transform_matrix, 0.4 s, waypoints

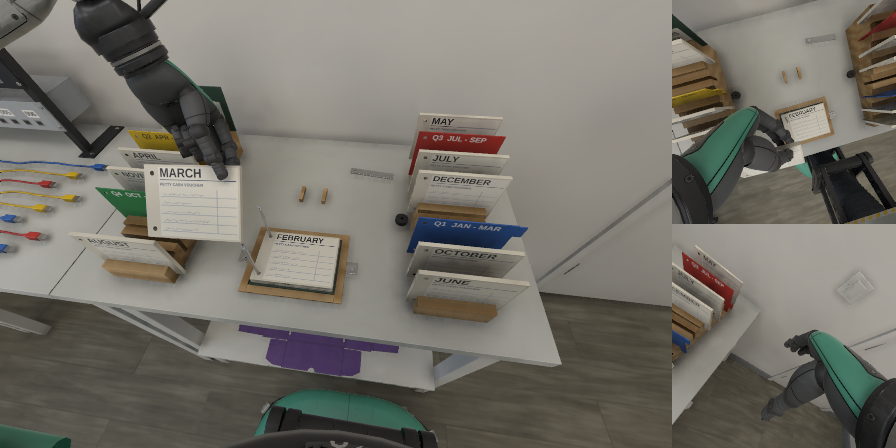R 404 -404 258, 1 1 -100, 100 0 1, 96, tips 15 -12 123, 21 106 124, 4 106 125, -13 107 122, -28 104 102. L 402 208 210, -63 -44 -64, -69 -7 72, 2, tips 14 -38 125, 24 -54 125, 6 -56 125, -10 -43 56, -22 -42 51. Base. Head 8 45. Camera 143 11 464, 59 10 -80, 14 -99 -2
right matrix: -0.004 1.000 0.010 0.404 1.000 0.004 0.011 -0.404 0.011 0.010 -1.000 0.258; gripper: 0.096; thumb: 0.015 -0.012 0.123; index: 0.021 0.106 0.124; middle: 0.004 0.106 0.125; ring: -0.013 0.107 0.122; little: -0.028 0.104 0.102
left matrix: 0.363 -0.689 -0.628 0.402 -0.895 -0.071 -0.439 0.208 0.258 0.721 -0.643 0.210; gripper: 0.002; thumb: 0.014 -0.038 0.125; index: 0.024 -0.054 0.125; middle: 0.006 -0.056 0.125; ring: -0.010 -0.043 0.056; little: -0.022 -0.042 0.051
base: 0.000 0.000 0.000
head: 0.139 0.785

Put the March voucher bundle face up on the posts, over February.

right matrix: -0.005 1.000 0.010 0.404 1.000 0.005 0.012 -0.404 0.012 0.010 -1.000 0.258
left matrix: 0.429 -0.304 -0.851 0.419 -0.900 -0.072 -0.429 0.127 0.069 0.950 -0.304 0.175; gripper: 0.000; thumb: 0.017 -0.053 0.120; index: 0.023 -0.048 0.123; middle: 0.006 -0.049 0.122; ring: -0.010 -0.044 0.055; little: -0.021 -0.041 0.051
head: 0.140 0.784
